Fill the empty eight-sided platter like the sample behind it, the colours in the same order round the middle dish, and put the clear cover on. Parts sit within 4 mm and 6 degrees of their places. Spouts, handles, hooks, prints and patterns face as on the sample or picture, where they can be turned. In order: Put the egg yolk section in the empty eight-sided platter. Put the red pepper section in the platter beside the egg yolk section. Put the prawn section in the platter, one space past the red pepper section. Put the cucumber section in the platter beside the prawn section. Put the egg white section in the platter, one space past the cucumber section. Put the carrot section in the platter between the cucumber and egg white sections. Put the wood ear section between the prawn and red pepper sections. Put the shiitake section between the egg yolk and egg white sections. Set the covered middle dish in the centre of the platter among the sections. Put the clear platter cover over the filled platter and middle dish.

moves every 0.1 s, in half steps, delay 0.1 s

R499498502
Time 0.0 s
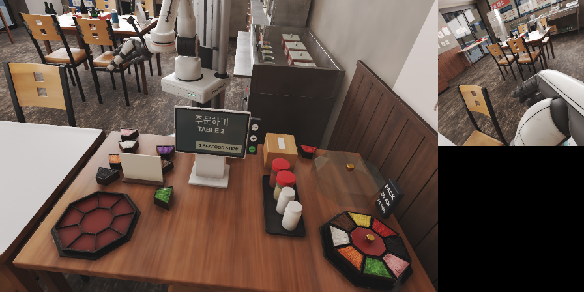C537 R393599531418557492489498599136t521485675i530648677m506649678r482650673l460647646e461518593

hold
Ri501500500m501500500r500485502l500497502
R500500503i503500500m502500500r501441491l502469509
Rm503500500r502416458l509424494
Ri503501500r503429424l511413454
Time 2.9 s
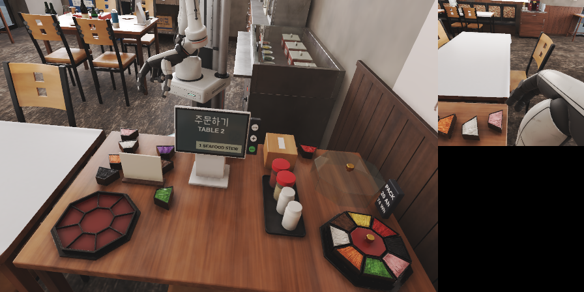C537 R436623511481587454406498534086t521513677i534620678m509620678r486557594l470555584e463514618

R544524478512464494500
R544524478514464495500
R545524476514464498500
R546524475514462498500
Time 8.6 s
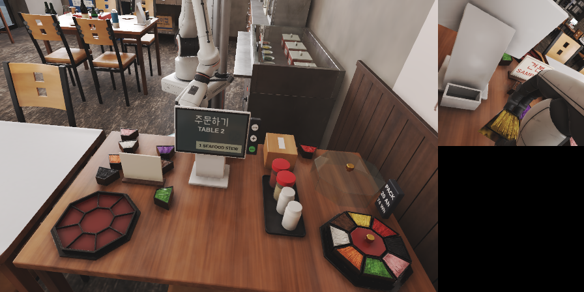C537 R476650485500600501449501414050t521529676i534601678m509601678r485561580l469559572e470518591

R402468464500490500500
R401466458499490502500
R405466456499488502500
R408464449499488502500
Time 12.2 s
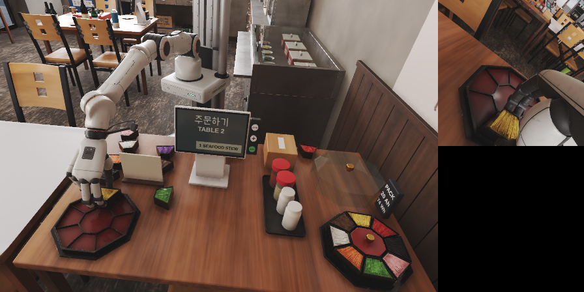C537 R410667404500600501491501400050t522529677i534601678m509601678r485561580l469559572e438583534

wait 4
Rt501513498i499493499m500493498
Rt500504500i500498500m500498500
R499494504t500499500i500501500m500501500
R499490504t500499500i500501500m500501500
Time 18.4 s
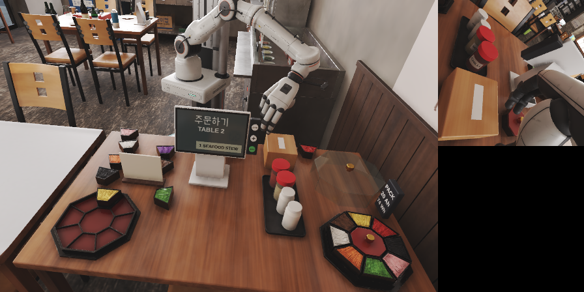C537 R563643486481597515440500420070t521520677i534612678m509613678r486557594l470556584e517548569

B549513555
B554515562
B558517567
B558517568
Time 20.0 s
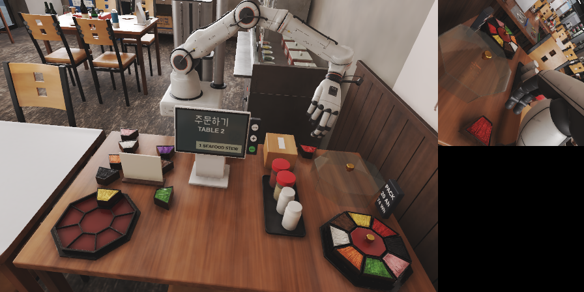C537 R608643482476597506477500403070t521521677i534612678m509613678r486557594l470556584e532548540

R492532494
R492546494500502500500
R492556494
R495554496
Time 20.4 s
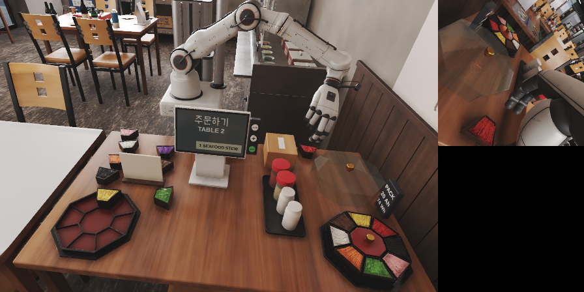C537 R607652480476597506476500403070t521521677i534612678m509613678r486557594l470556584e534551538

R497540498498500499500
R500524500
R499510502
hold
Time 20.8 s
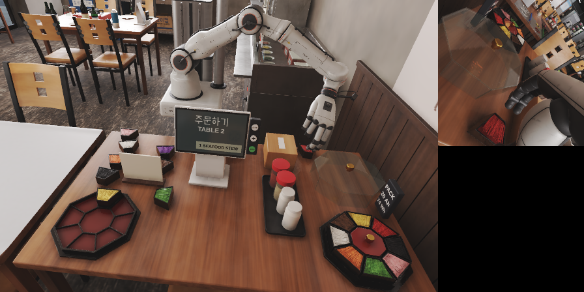C537 R607659480476597506476500403070t521521677i534612678m509613678r486557594l470556584e535554538

hold
hold
R497504500
R497512500
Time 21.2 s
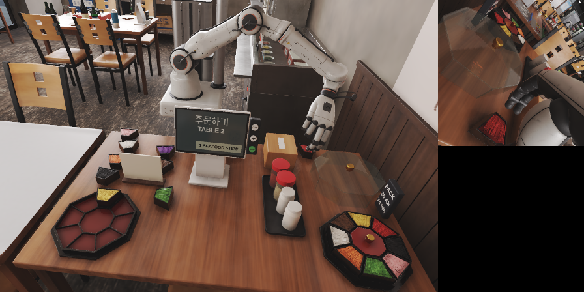C537 R607660480476597506476500403070t521521677i534612678m509613678r486557594l470556584e536554538

R499524502
R500532500
R499532502
R497528500
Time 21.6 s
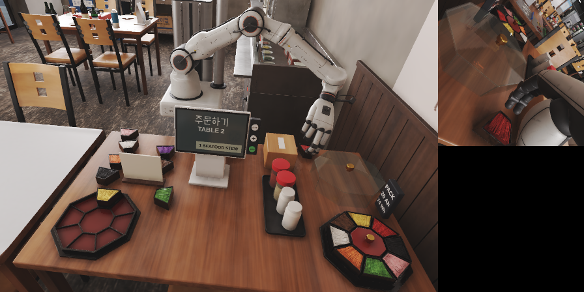C537 R607665480476597506476500403070t521521677i534612678m509613678r486557594l470556584e537556537

R497518500
R497512500
hold
hold
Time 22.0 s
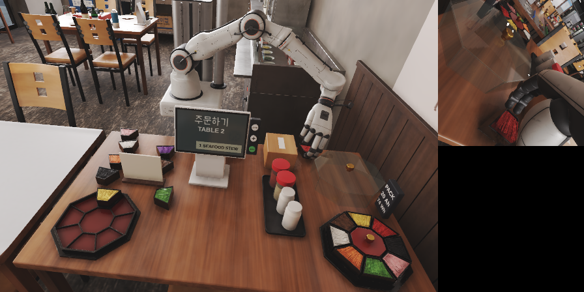C537 R607670480476597506476500403070t521521677i534612678m509613678r486557594l470556584e538558537

hold
hold
Rt500503500i500497500m500497500
Rt500509500i500491500m500491500
Rt500512500i500488500m500487500
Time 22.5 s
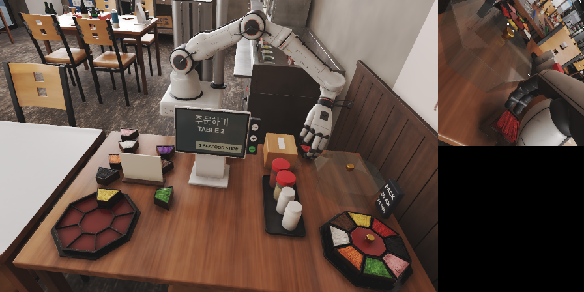C537 R607670480476597506476500403064t522523677i534608678m509609678r486557594l470556584e538558537

Rt500511500i500488500m500487500
Rt500499500i500499500m500494500
Rt500506498i499498499m499498498r500500499
Rt501515497i499495498m499496497r500500496l500500497
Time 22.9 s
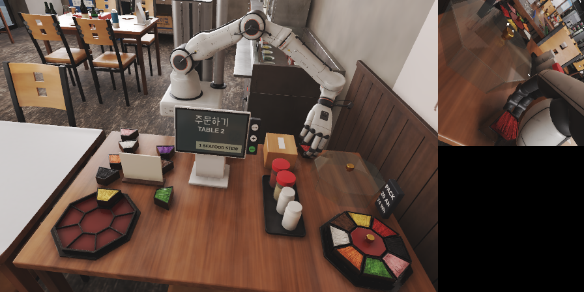C537 R607670480476597506476500403053t521527677i534602678m509601679r486557594l470556584e538558537

Rt501521496i499492498m499494497l501501496
Rm500492498r500500496
Ri499490499m500491498r500500496l501501496
Rr500500496
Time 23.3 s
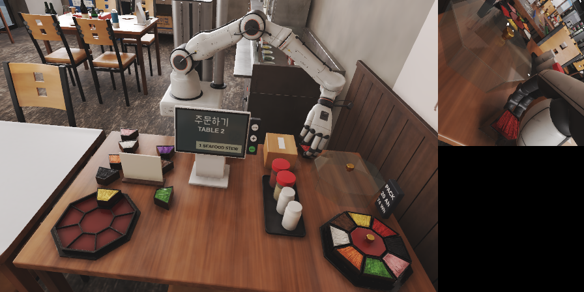C537 R607670480476597506476500403051t521530676i534602678m509602678r486557589l470557580e538558537

Ri499490498r500501496l500501497
Rr500501496l500501497
hold
R497488500r500501496l500501497
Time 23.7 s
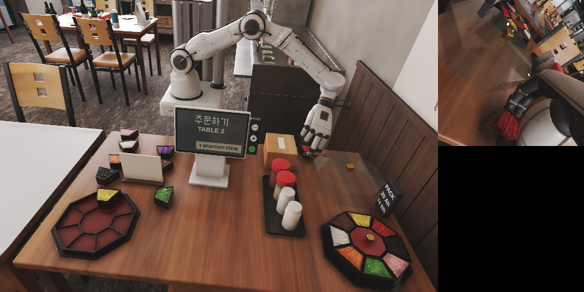C537 R607670480476597506476500403050t521529676i534601678m509601678r486558584l470558576e538558537

R497472500
R492444497500502500500r499501497l500501497
R488420493
R482402491500502500500r499502498
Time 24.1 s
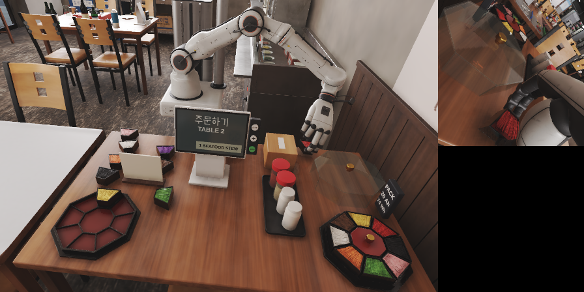C537 R606659479477597506475500403050t521529676i534601678m509601678r486559580l469559573e535553538

R474398488500502500500
R464398485500504500500
R453404480502504501500
R440414473502506501500
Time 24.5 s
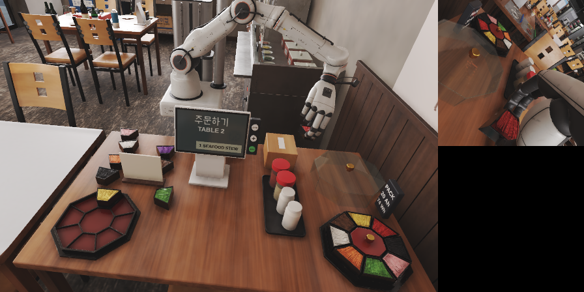C537 R600640477478597506474500404050t521529676i534601678m509601678r485560579l469559572e528544538

R431420468500508503500
R427422468499508502500
R427422468499508502500
R425422466500508503500
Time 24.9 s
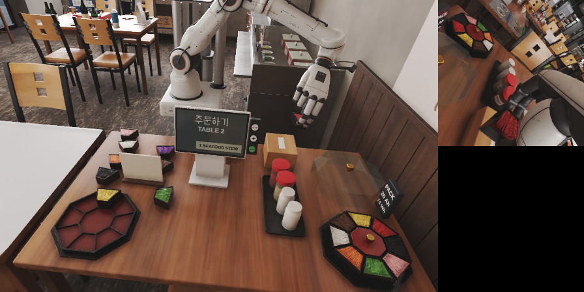C537 R583621469478597508468500405050t521529676i534601678m509601678r485560579l469559572e512531538

R425422466500506503500
R425424466500506503500
R425424466499508502500
R425424466499508502500
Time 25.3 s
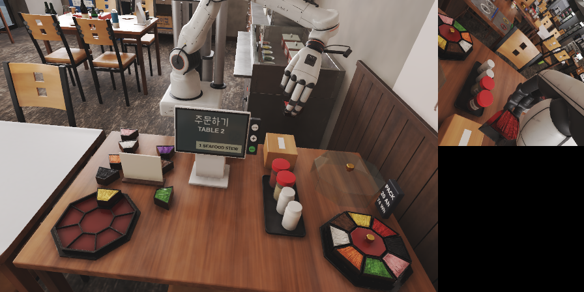C537 R568605462478597509463500407050t521529676i534601678m509601678r485560579l469559572e501524539

R424426465500508503500
R420432463500508503500
R416442462499508502500
R410460460499510502500
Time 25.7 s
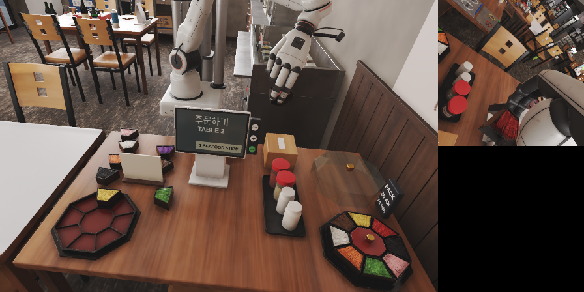C537 R551591454479597510458501409050t521529676i534601678m509601678r485560579l469559572e491520541

R404478458499510502500
R399492454500510503500
R398496453499510502500
R399498454499510502500
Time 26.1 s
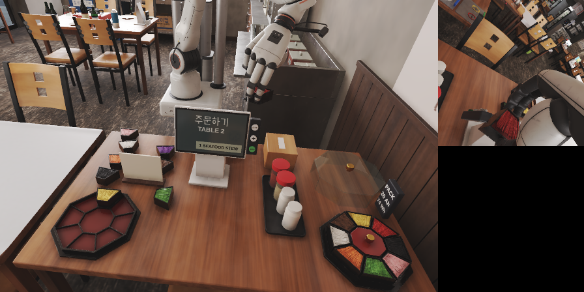C537 R530588445480597512451501413050t521529676i534601678m509601678r485560579l469559572e483518542

R406498459499508502500
R439498474499506502500
hold
R499498502
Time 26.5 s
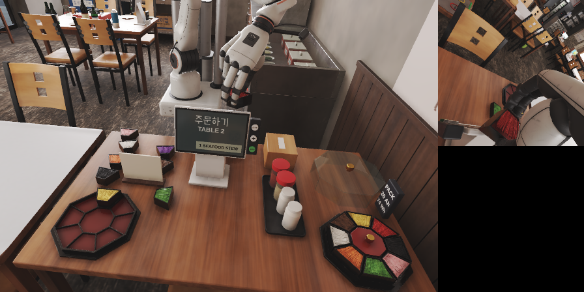C537 R517588439481597514447501415050t521529676i534601678m509601678r485560579l469559572e479517542

hold
R499498502499500502500
hold
R476498489500502500500
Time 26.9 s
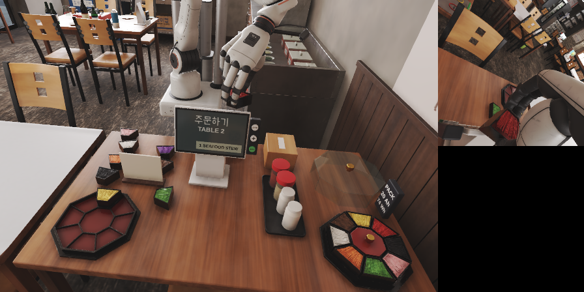C537 R517588439479597513447500415050t521529676i534601678m509601678r485560579l469559572e479517542

R434498471500506500500
R404498458500510500500
R395498456498510499500
R400498457498510499500
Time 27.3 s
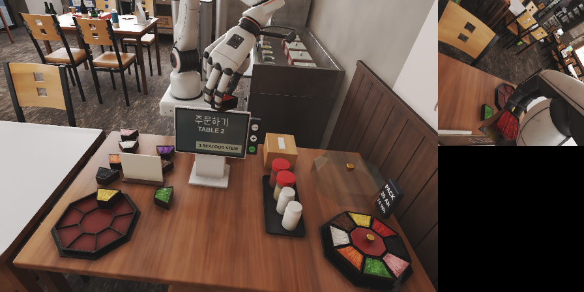C537 R500588431481597514442501419050t521529676i534601678m509601678r485560579l469559572e476517541

R400498457499510502500
R401512458499508502500
R409528462499508502500
R416548465499508502500
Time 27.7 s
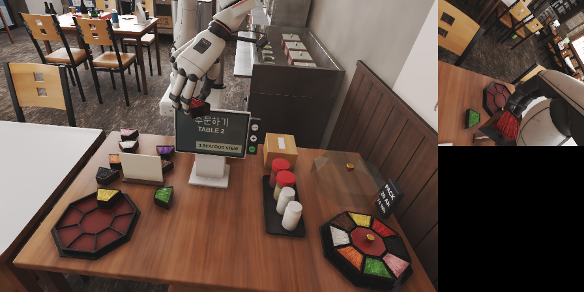C537 R479591422482597516437501423050t521529676i534601678m509601678r485560579l469559572e473518537

R424564468499508502500
R427576470496508502500
R430578470496506502500
R432578471497506500500
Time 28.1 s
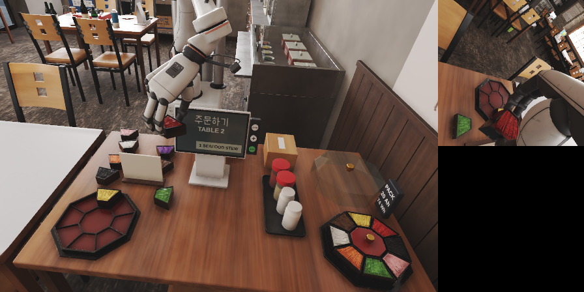C537 R463607415482597517432501426050t521529676i534601678m509601678r485560579l469559572e472520530

R429578472499508502500
R429578472499508502500
R430578470497506500500
R430578470497506500500
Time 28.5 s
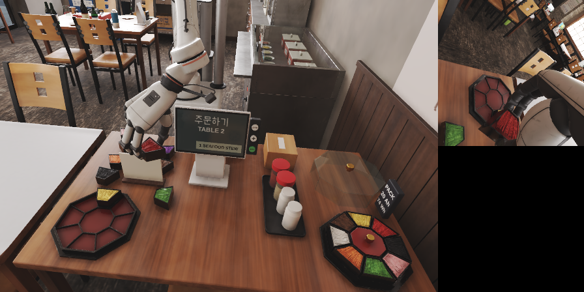C537 R448624408484597519428501430050t521529676i534601678m509601678r485560579l469559572e469524519

R430578470497506500500
R430578470496506502500
R430578470496508502500
R433574472497506500500
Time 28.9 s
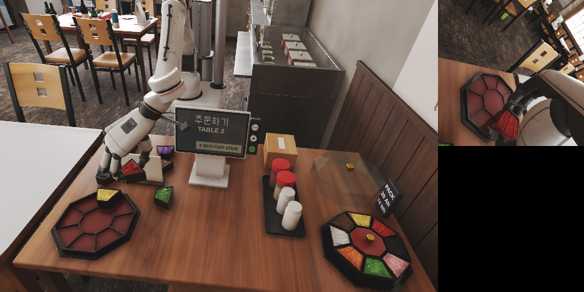C537 R433641401484597519425501434050t521529676i534601678m509601678r485560579l469559572e465532507

R439572474499506502500
R453558480
R471542488497502500500
R488520496
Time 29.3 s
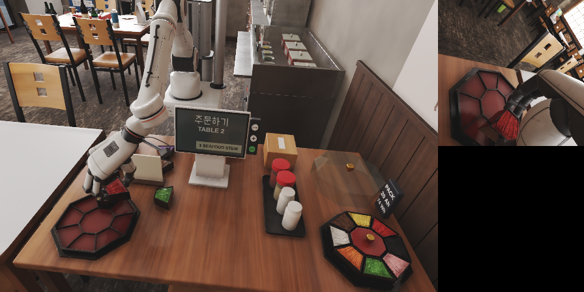C537 R423653397485597520423501437050t521529676i534601678m509601678r485560579l469559572e461538499

R498506499
hold
R502498501499500502500
hold
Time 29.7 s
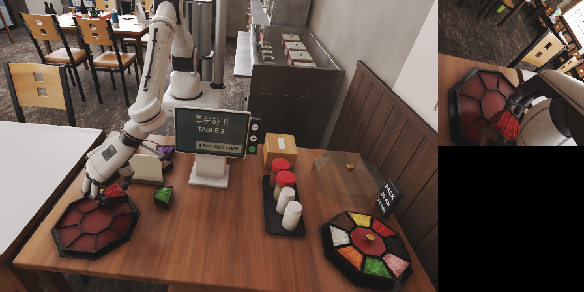C537 R422655396485597519423500437050t521529676i534601678m509601678r485560579l469559572e460539498

hold
R503498502
R506502505
R509510504
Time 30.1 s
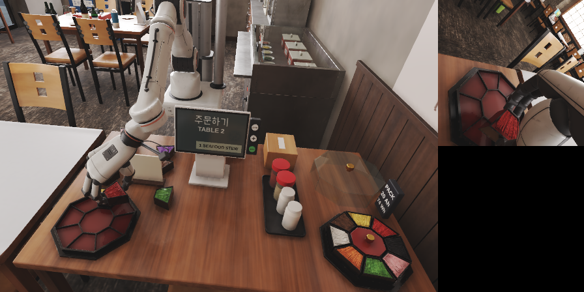C537 R423655396485597519422500437050t521529676i534601678m509601678r485560579l469559572e461539498

R509522504500498500500
R506534502
R502540501
R499536502
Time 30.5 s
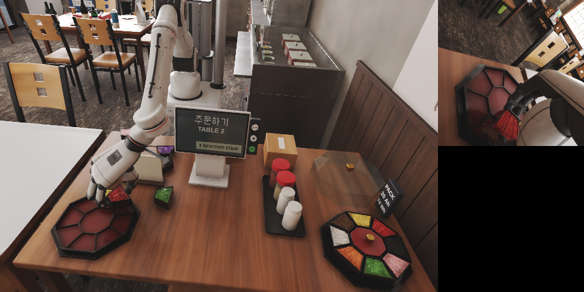C537 R424662397484597519423500436050t521529676i534601678m509601678r485560579l469559572e461542495

R499526502
R500520503
R500516503
R500510503
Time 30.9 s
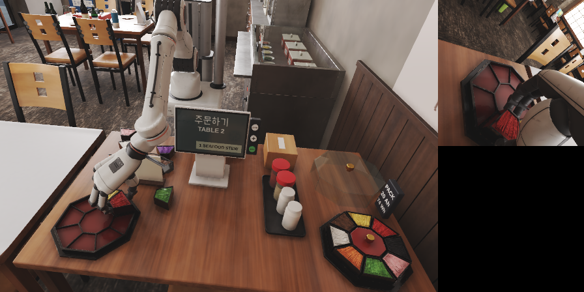C537 R424668397484597519423500436050t521529676i534601678m509601678r485560579l469559572e461544493

R499506502
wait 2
Rt502514498i499493499m500494498
R499498502t501505500i500498500m500498500
R499496502t500499500i500501500m500501500
R499492502t500499500i500501500m500501500
